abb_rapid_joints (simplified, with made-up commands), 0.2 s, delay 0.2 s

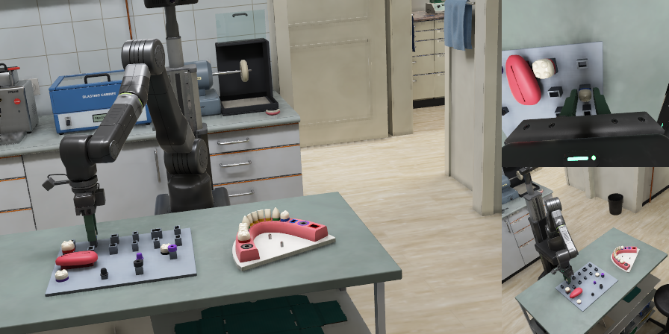R joints 20 39 71 0 69 68, 559 -251 923, 0 0 -100, -100 -4 0, 29. Torso joints 377. Base. Camera 2191 44 1567, -95 7 -30, 10 99 -8
MoveAbsJ [19.9,39.5,71.2,-0.1,69.4,68.0], v10, fine, tool0;
g_MoveTo 29.1;
Set_torso [376.8];
Set_base [0.0,0.0,0.0];

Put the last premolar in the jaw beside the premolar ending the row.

MoveAbsJ [20.0,39.0,70.4,-0.1,70.7,68.0], v20, fine, tool0;
g_MoveTo 0.2;
Set_base [0.1,0.0,0.0];
